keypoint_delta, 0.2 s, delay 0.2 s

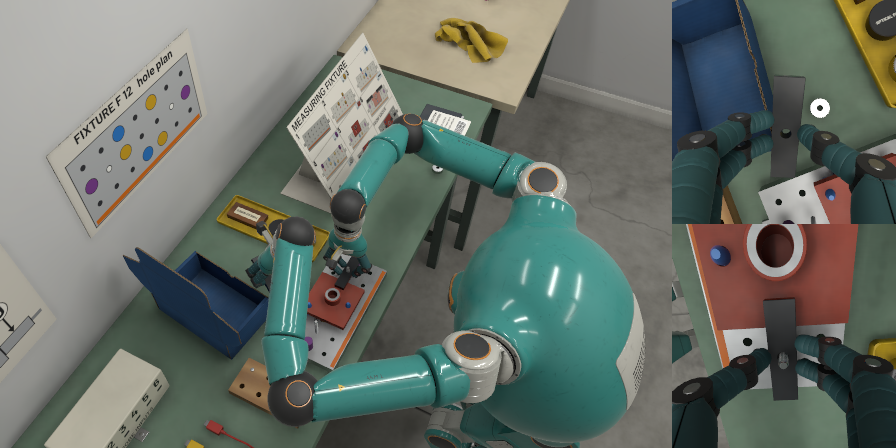R 19 1207 797, 1 100 0, -89 1 46, 19, tips 0 -20 145, 12 17 146, -12 17 146. L -163 1142 743, -34 91 22, 79 15 59, 19, tips 0 20 145, 12 -16 147, -12 -16 146. Base. Camera 1272, -1 79 61, 100 1 0

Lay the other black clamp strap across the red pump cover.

R500497500507500497495500504t500496500i500504500m500504500 L513497480512503490531508514t500489496i500509497m500507498 B500500500
